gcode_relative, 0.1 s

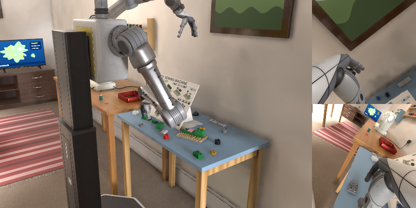R 355 119 59, -6 0 -100, 16 99 -1, 28, tips 15 20 122, 16 81 124, 6 47 80, -10 44 71. L 622 45 555, 0 0 -100, -100 0 0, 104, tips 9 10 133, 25 -112 135, 6 -113 135, -11 -113 131. Base. Camera -511 -1299 687, 53 79 -31, 83 -56 -1

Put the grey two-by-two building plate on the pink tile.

T1 G91 G1 X-2.2 Y4.9 Z-5.2 A0.0 B0.0 C1.5 S28.1
